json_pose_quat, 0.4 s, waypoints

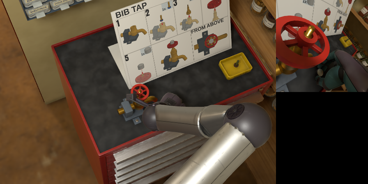R 503 -209 17, 0 0 -100, 72 -70 0, 20, tips 15 28 124, 24 64 125, 6 63 125, -10 40 66, -21 39 59. Base. Camera 1 29 1300, 42 -11 -90, -19 -98 4
{"arm": {"position": [0.503, -0.209, 0.017], "rotation": [0.000, 0.921, 0.389, 0.001], "gripper": 0.020, "thumb": [0.015, 0.028, 0.124], "index": [0.024, 0.064, 0.125], "middle": [0.006, 0.063, 0.125], "ring": [-0.010, 0.040, 0.066], "little": [-0.021, 0.039, 0.059]}, "base": [0.000, 0.000, 0.000]}

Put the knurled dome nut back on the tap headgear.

{"arm": {"position": [0.503, -0.208, 0.017], "rotation": [0.000, 0.921, 0.390, 0.002], "gripper": 0.014, "thumb": [0.016, 0.031, 0.124], "index": [0.024, 0.061, 0.125], "middle": [0.006, 0.061, 0.125], "ring": [-0.010, 0.040, 0.067]}}
